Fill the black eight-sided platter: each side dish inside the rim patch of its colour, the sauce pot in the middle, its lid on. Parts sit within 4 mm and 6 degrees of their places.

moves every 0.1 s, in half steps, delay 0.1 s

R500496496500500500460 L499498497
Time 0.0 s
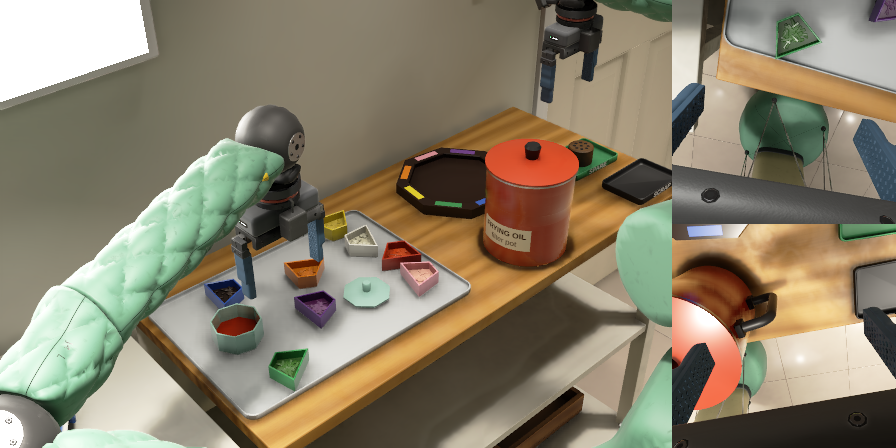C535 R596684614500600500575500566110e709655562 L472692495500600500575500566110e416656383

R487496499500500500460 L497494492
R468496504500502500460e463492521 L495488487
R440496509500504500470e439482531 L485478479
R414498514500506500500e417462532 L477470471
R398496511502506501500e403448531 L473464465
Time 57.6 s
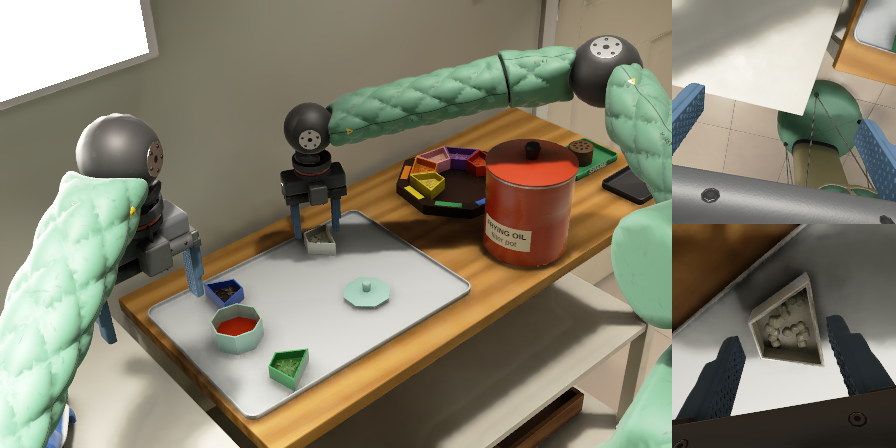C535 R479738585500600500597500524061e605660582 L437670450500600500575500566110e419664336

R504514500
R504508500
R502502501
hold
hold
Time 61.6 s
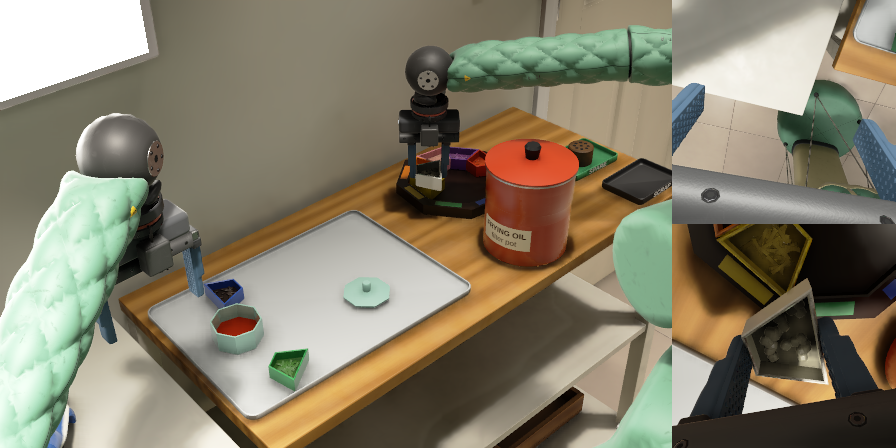C535 R536726615500600500600500492048e657658584 L438670450500600500575500566110e419665336

R605510555501518498500e567524491
R598514550501516498500e558526492
R585514545500514500500e547522491
R566510534500510500500
R540504519501506498500
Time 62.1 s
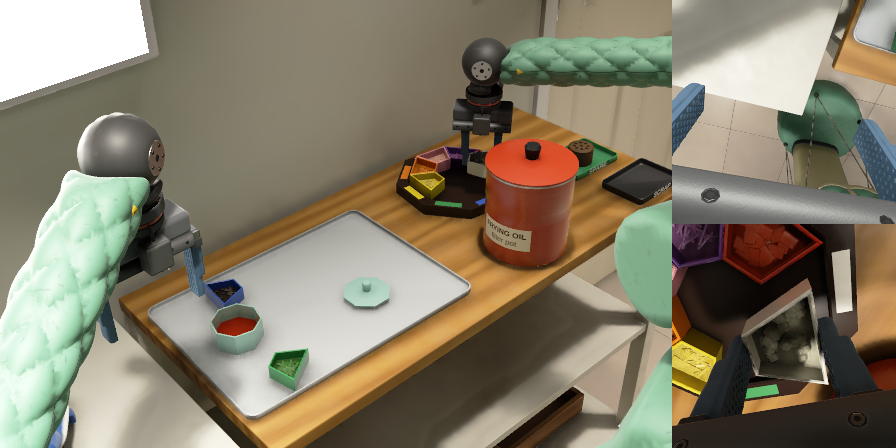C535 R562730629500600499598500478048e678665580 L438670451500600500575500566110e419665336

R518502508501504498500
R506498500
R501496498
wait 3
R499496497
hold
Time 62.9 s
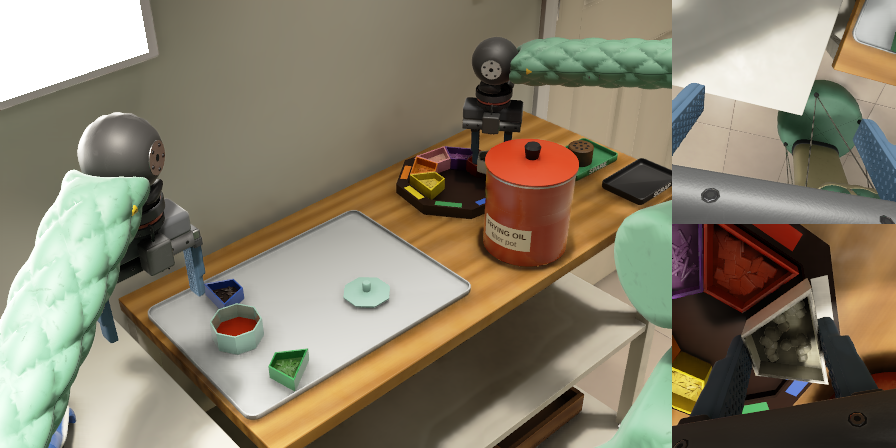C535 R566731631500600499597499476048e681666579 L438670451500600500575500566110e419665336

R500496496
hold
hold
hold
R500504500502500501500
R500514500
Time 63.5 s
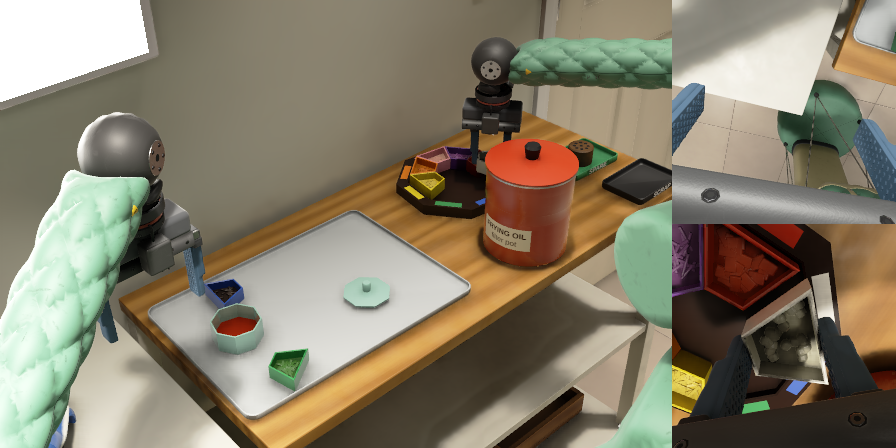C535 R566731631500600499597499476048e681666579 L438670451500600500575500566110e419665336

R500520500
R500518500
R500520500
R499518497
R499514497
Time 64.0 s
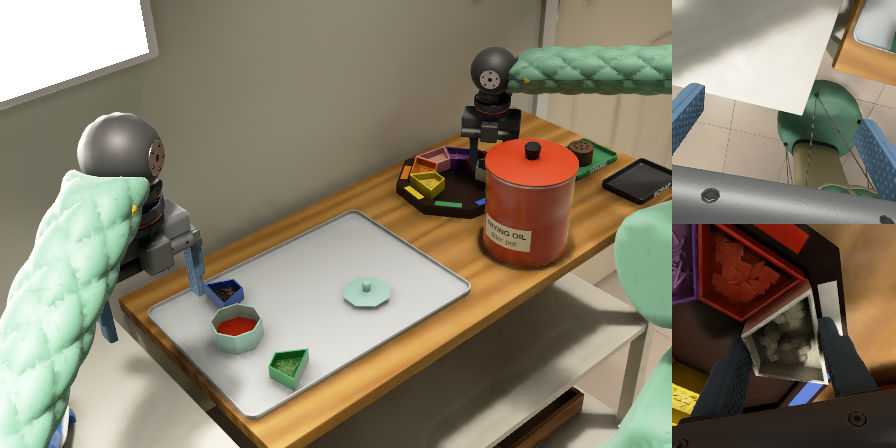C535 R565736631500600500597500476048e681668580 L438670451500600500575500566110e419665336

R501510498
R501506498
R501504498
hold
hold
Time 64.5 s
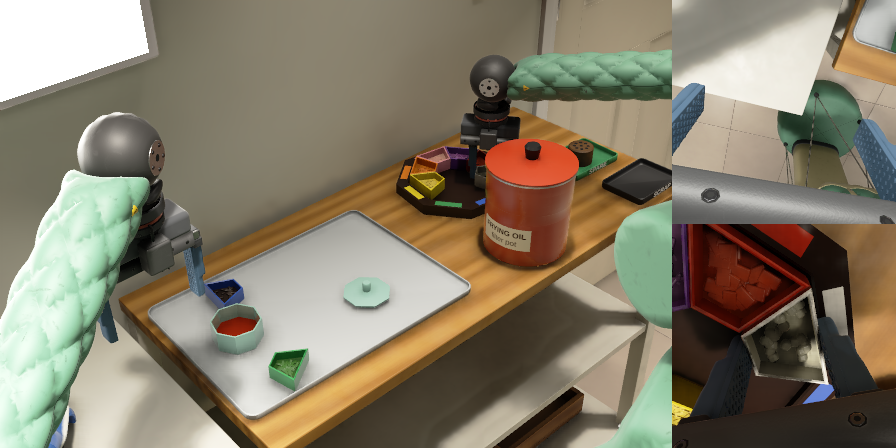C535 R565740631500600500597500476048e681669580 L438670451500600500575500566110e419665336

hold
R501496498500500500510
R501496498500500500505
hold
hold
R501492498
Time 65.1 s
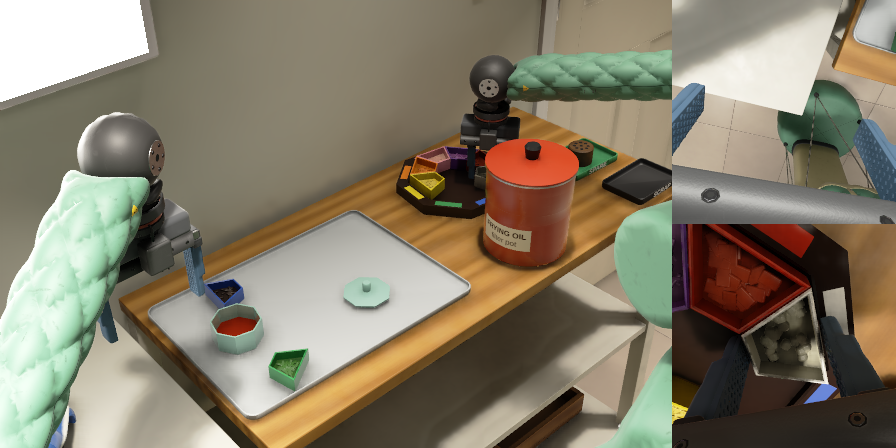C535 R565740631500600500597500476053e681669580 L438670451500600500575500566110e419665336

R501484498
R501472498
R502460496e489482500
R491460490
R474470478
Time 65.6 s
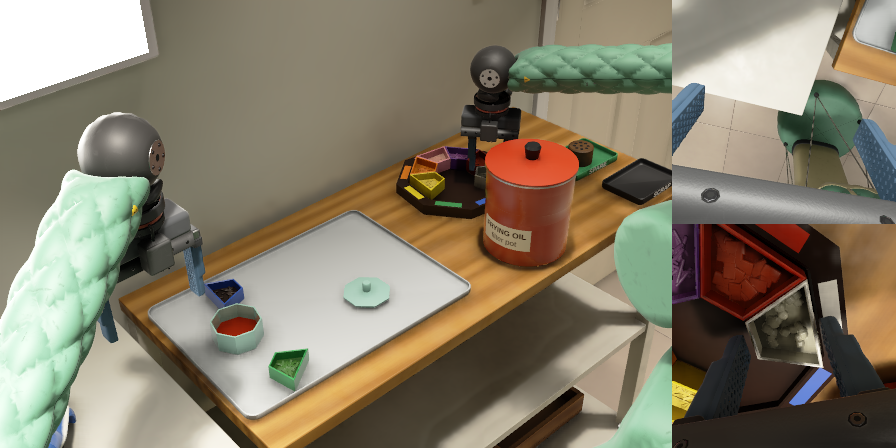C535 R565734631500600500597500476053e681667580 L438670451500600500575500566110e419665336

R450482459500500500508
R422486437
R405490421e421478517
R400494412502502501500e414470514
R404496408e412476513
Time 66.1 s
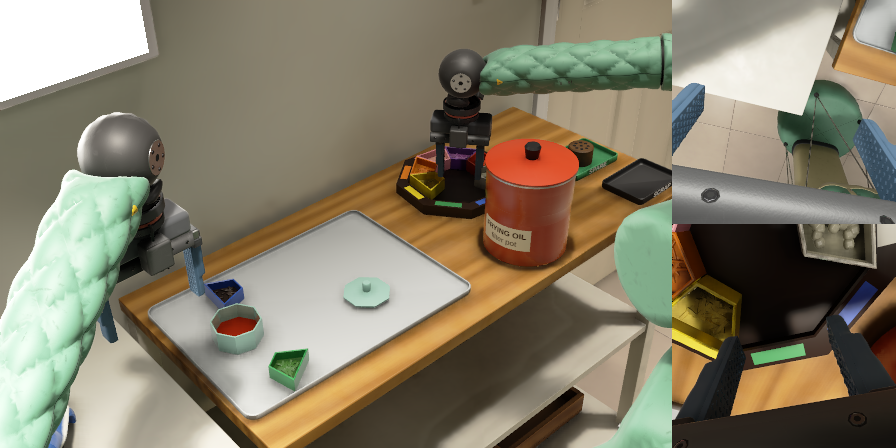C535 R546730616500600500597500476061e670663582 L438670451500600500575500566110e419665336

R407494407e410482512
R411496406e407482509
R412498405e404482506
R412498400e403484503
R418496401e402486500
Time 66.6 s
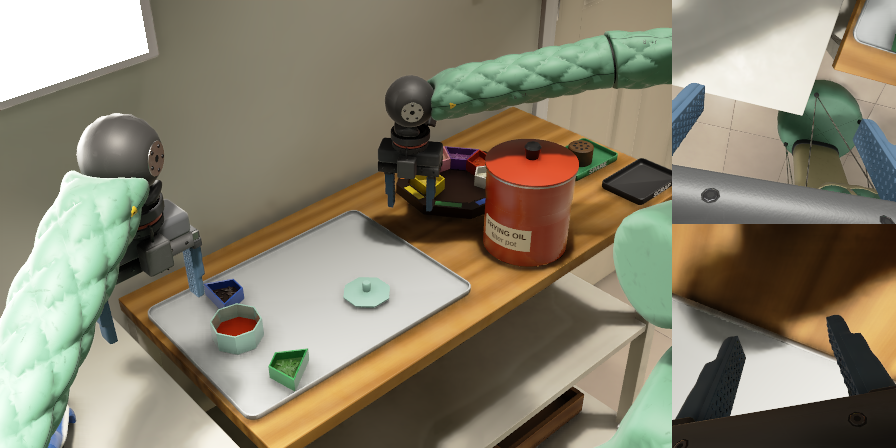C535 R521730591500600501597500475061e649655584 L438670451500600500575500566110e419665336

R421496398e404486497
R426496397e403490494
R427498394497502501500e402488489
R429498390e400488486
R433498392e401490482
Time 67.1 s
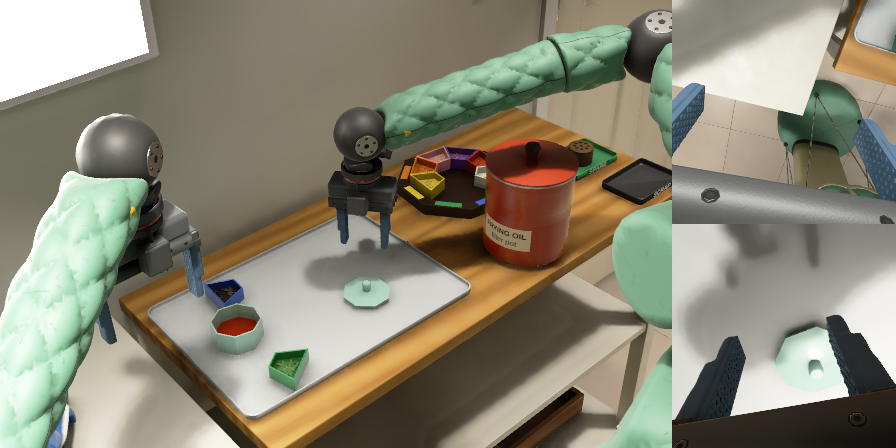C535 R499730562500600500597500474061e625650582 L437670450500600500575500566110e419664336

R436498389e401490478
R438498383e397490472
R440496384
R444498381
R448502381e399496462
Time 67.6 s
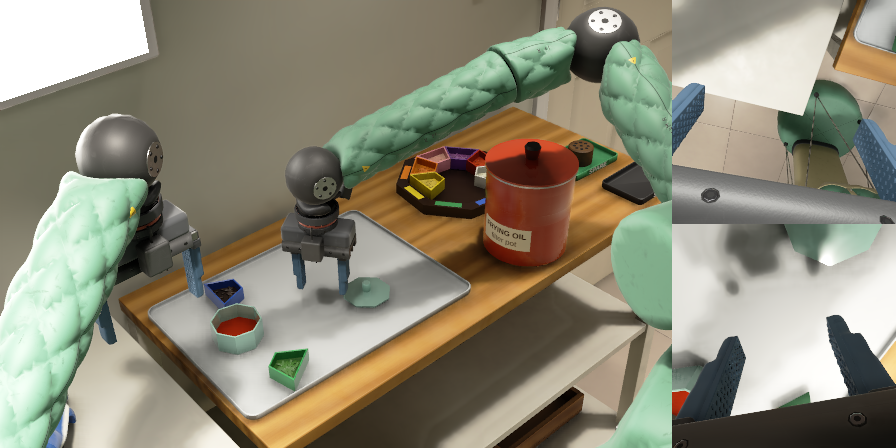C535 R482730532500600500597500474061e600645575 L437670450500600500575500566110e419664336

R452506382e399494456
R458508389
R469506413
R481502438
R491500464499502502500
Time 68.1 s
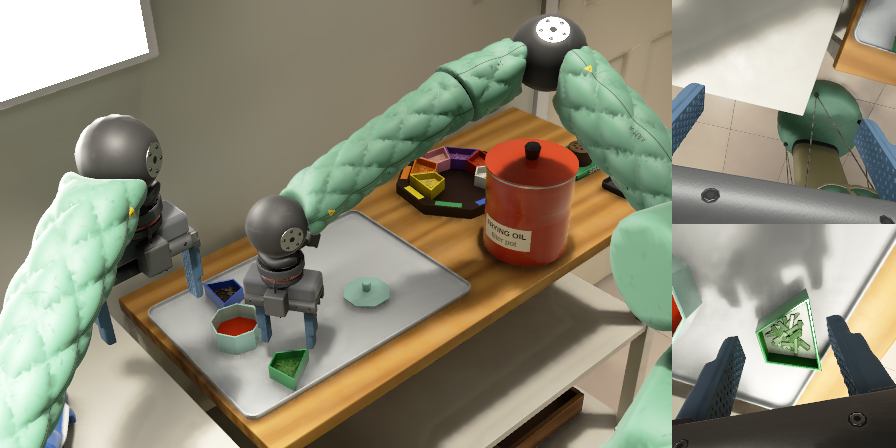C535 R470732504500600500597500474061e577642564 L437670450500600500575500566110e419664337

R499498487
hold
hold
R502498501
hold
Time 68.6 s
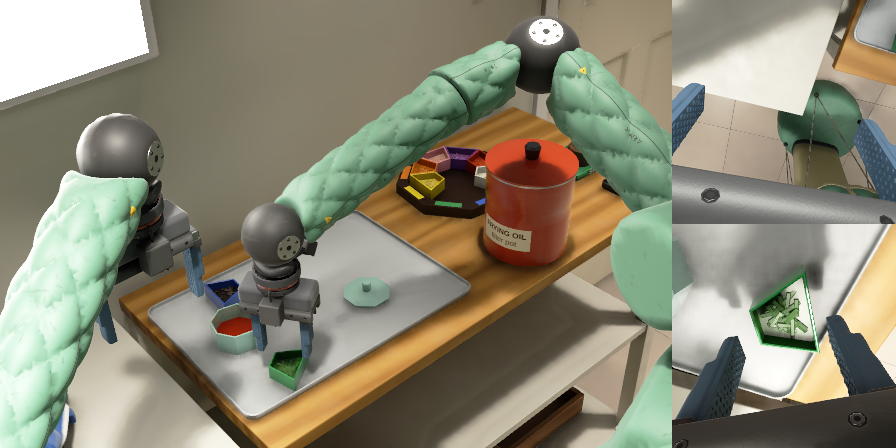C535 R469733501500600500596500473061e574642563 L438670450500600500575500566110e419664337

hold
R504498502
hold
R504498502
hold
hold
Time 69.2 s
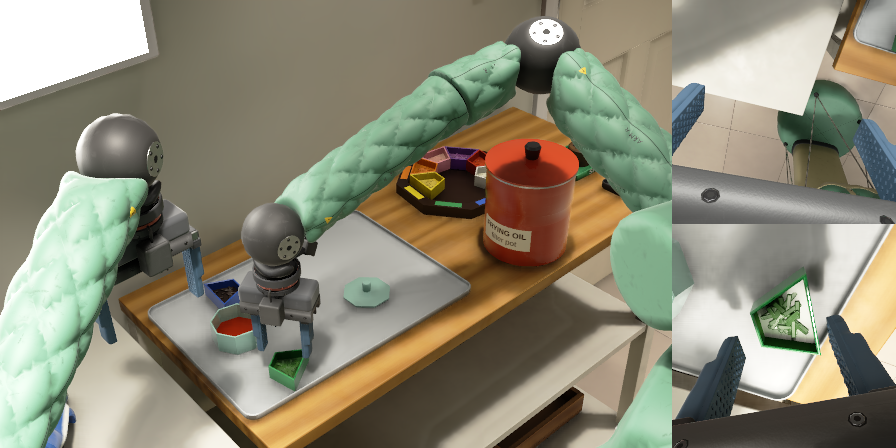C535 R469733501500600500596500473061e574642563 L438670450500600500575500566110e419664337

R503508499
R503520499500498500500
R504526500
R504526502
R502524501
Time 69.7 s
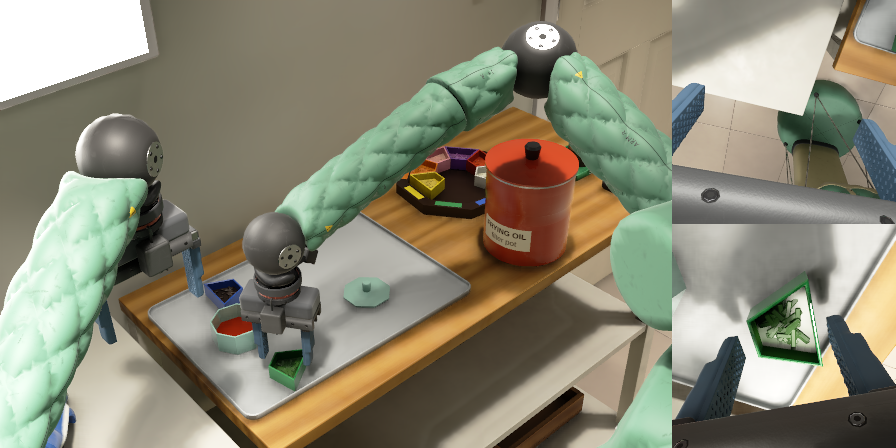C535 R469738501500600500597500474061e573645563 L437670450500600500575500566110e419664337

R503518499
R503510499e485506494
R503504499e487506495
hold
hold
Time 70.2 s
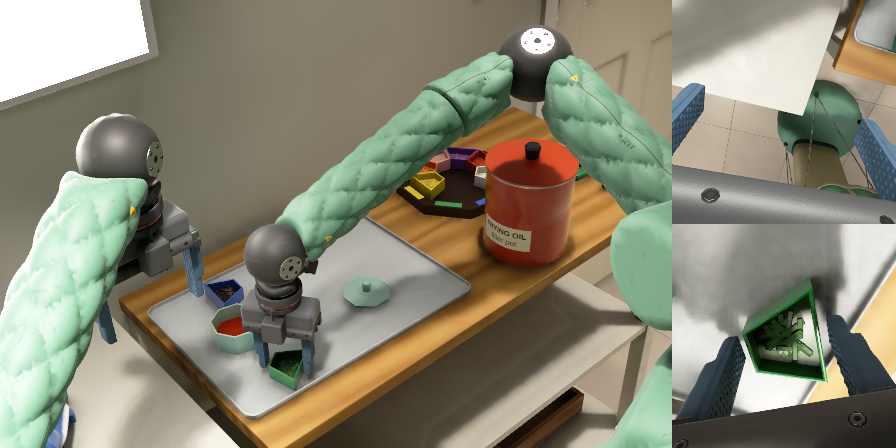C535 R469742501500600500597500474061e572646563 L438670450500600500575500566110e419664337

R504496502500500500481
hold
hold
hold
hold
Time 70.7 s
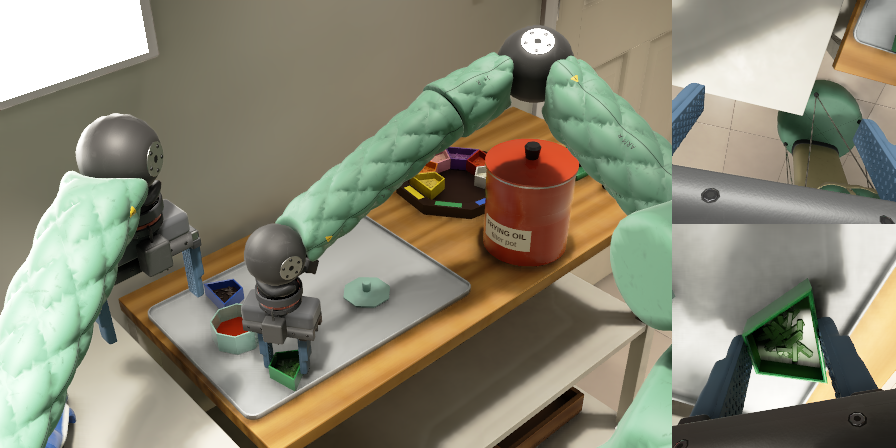C535 R469742501500600500597500474048e572646563 L438670450500600500575500566110e419664337

hold
R503498499500500500493
R503498499500500500504
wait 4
R502484501
R504468502
R504450500
R506440502500502500500
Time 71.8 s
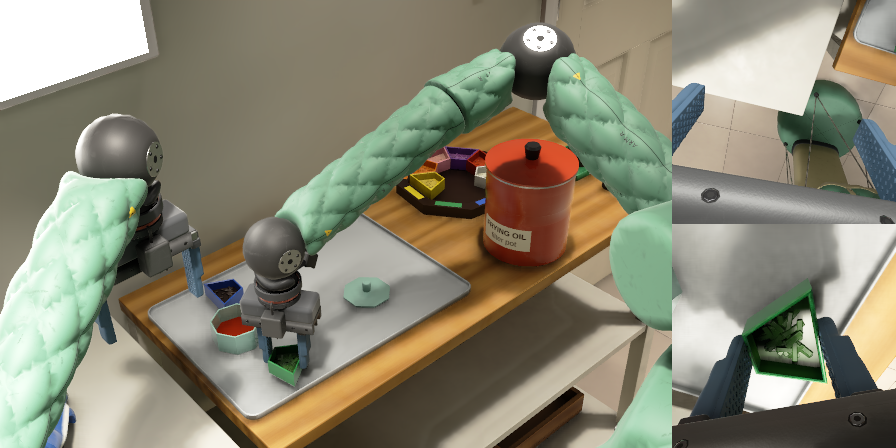C535 R469738501500600500597500474048e573645563 L437670450500600500575500566110e419664337

R513446516500506500500
R525460534500514500500
R545472564500524500500e552488522
R559478588500532500500e572490530
R567484600500538500500e583498535
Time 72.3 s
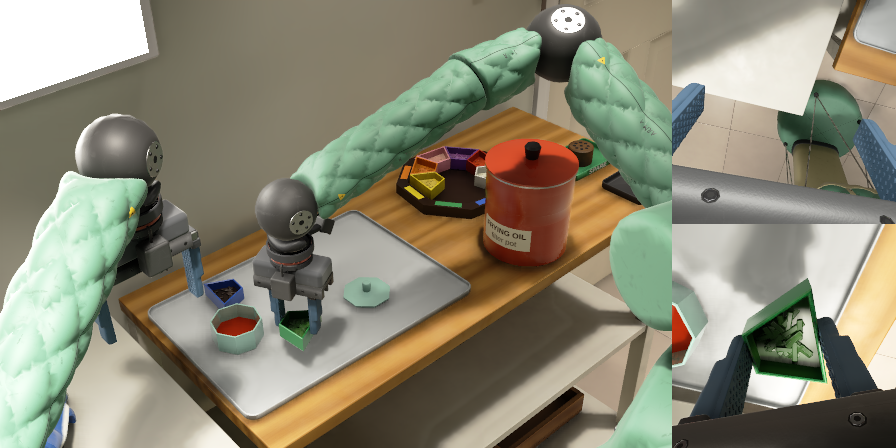C535 R476727511500600500592500461048e583639566 L437670450500600500575500566110e419664337

R570490603501540498500e584504533
R570494601501538498500e581506530
R570496603500540500500e584508527
R570498603500540500500e581510523
R570498603500538500500
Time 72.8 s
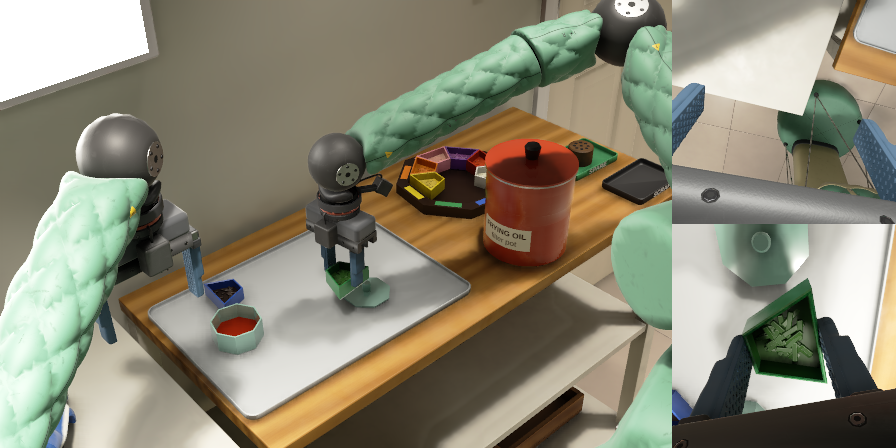C535 R494726539500600500572500430048e609638574 L438670450500600500575500566110e419664336

R570496603502538501500
R571496606503540499500e574514514
R571496606501540498500e570512510
R570496603500540500500e568516509
R571498604500540500500e566520508
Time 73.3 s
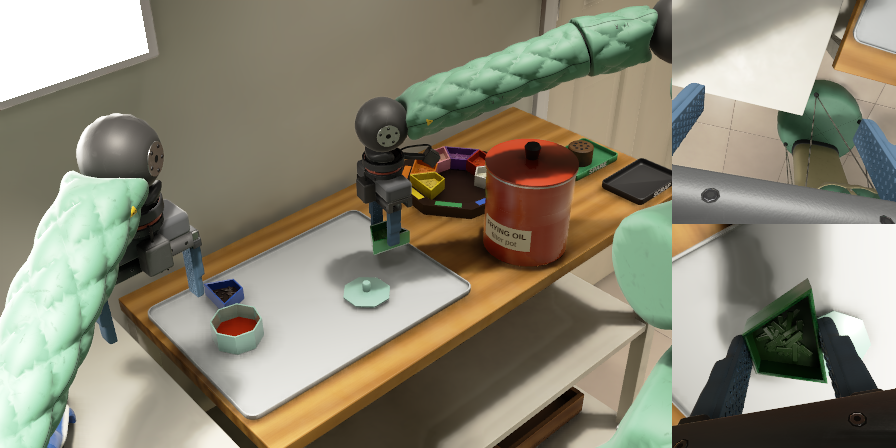C535 R512726568501600500542499409048e633641579 L438670450500600500575500566110e419665336

R570498603501538498500e560520508
R568498602502538501500e552520505
R570500603502540501500e550520504
R571504604500540500500e552546511
R570508603501538498500e544556514
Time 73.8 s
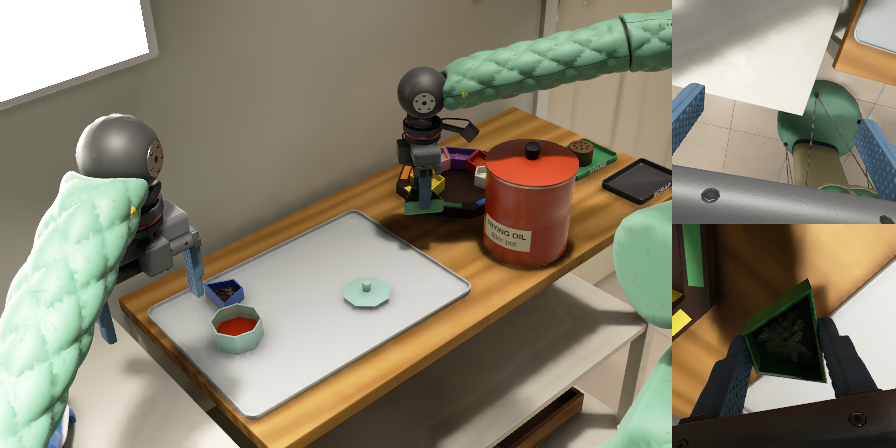C535 R531726595500600500506500400048e653645580 L438670450500600500575500566110e419665336

R566516597501536498500e533544509
R556514584502532501500e522526505
R542510561502524501500e512516503
R528504538502516501500
R513500516
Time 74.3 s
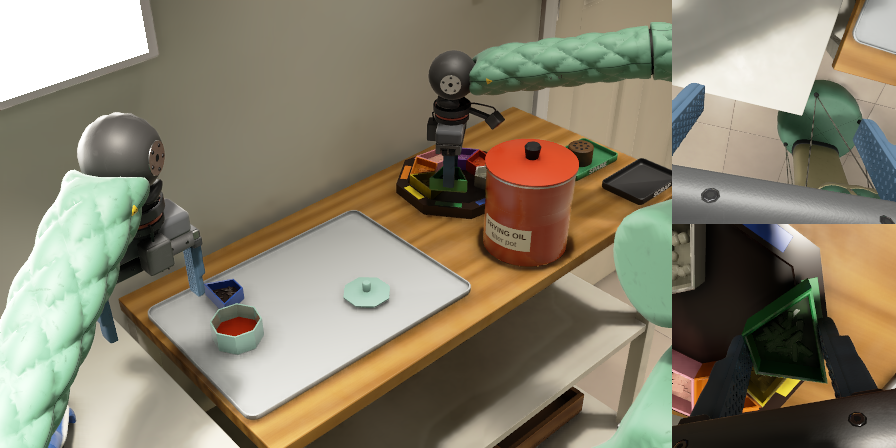C535 R545730617500600499477500403048e665655581 L438670451500600500575500566110e419665336

hold
hold
R501496498
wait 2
R501496498
hold
R502496496
R502496496
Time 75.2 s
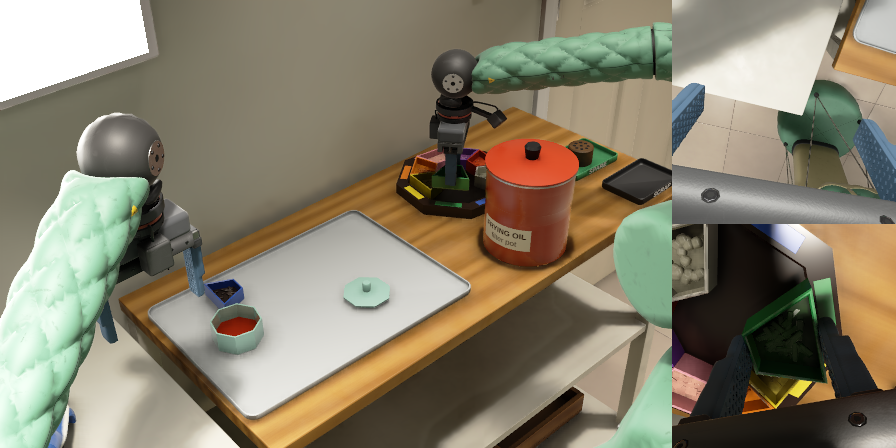C535 R546730619500600500476500403048e666655581 L438670451500600500575500566110e419665336

hold
hold
R503504499
R503514499
R503520499
R502520501
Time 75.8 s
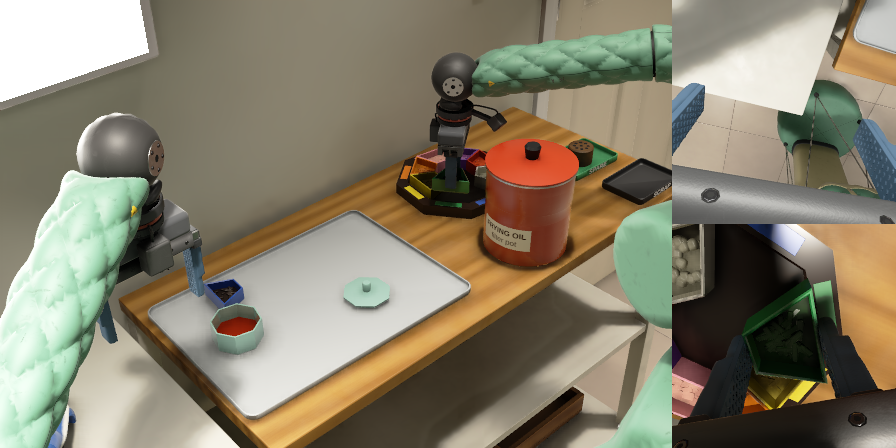C535 R546733619500600500476500403048e666656581 L438670451500600500575500566110e419665336

R502520501
R500518500
R500514500
R503510499
R503506499
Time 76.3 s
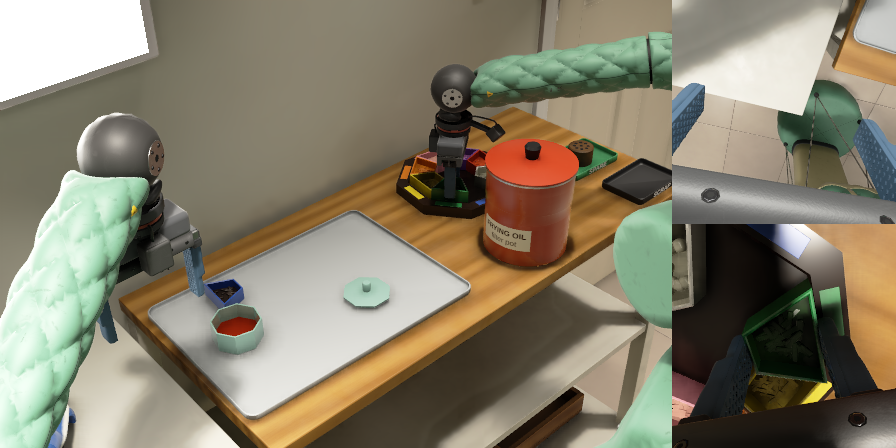C535 R546738619500600500476500403048e665658582 L438670451500600500575500566110e419665336

R501504498
hold
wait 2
R503498499500500500510
R503498499500500500505
hold
